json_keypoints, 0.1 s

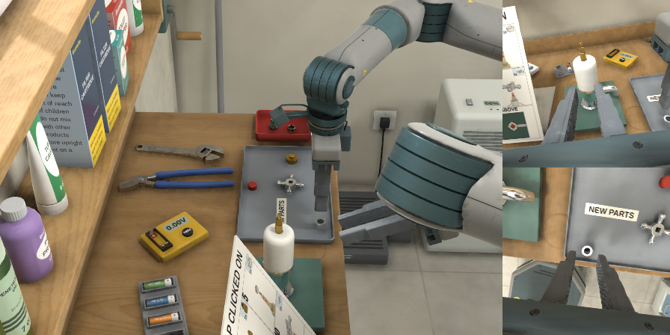R 625 -122 925, 0 0 -100, 15 -99 0, 33. L 566 44 1010, 90 14 -42, 16 -99 0, 26. Base. Camera 554 852 1775, 16 -76 -62, -98 -20 -1
{"right": {"points": [624.9, -122.0, 1044.7, 620.5, -96.1, 924.6, 628.6, -148.2, 924.7]}, "left": {"points": [458.3, 26.8, 1060.8, 569.3, 20.8, 1010.2, 562.1, 66.5, 1010.1]}, "base": [0.0, 0.0, 0.000]}

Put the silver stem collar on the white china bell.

{"right": {"points": [622.4, -126.0, 1010.5, 618.3, -99.9, 890.5, 626.3, -151.9, 890.5]}, "left": {"points": [458.2, 27.1, 1060.7, 569.3, 21.1, 1010.2, 562.0, 66.8, 1010.1]}, "base": [0.0, 0.1, 0.000]}
